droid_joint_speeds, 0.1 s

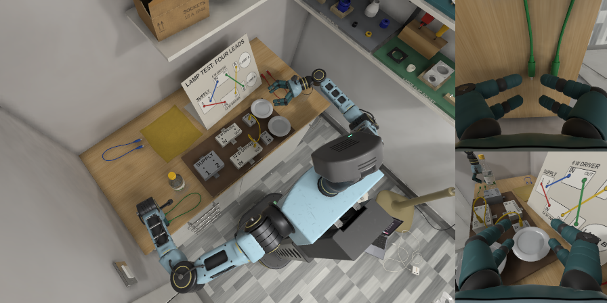R joints 6 45 0 88 112 -71 14, 510 -273 154, 39 86 -34, 91 -42 -2, 60, tips 19 -38 131, 19 38 131, -19 38 131, -19 -38 131. L joints 17 75 -33 88 71 -75 4, 413 504 29, 0 7 -100, -100 6 1, 22, tips 19 19 109, 19 -19 109, -19 -20 109, -19 19 109. Torso joints 825. Base. Camera 104 354 1260, 27 -23 -94, -63 -77 0

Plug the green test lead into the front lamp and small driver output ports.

[0.00, 0.00, 0.00, 0.00, 0.00, 0.00, 0.00, 0.46, 0.000, 0.000, 0.000, 0.000, 0.000, 0.000, 0.000, 0.000, 0.000, 0.000, 0.000, 0.000, 0.00, -0.10, -0.04, -0.11, -0.07, 0.06, -0.04, 0.80, 0.000, 0.000, 0.000, 0.000, 0.000, 0.000, 0.000, 0.000, 0.000, 0.000, 0.000, 0.000, 0.000, 0.000, 0.000, 0.00]
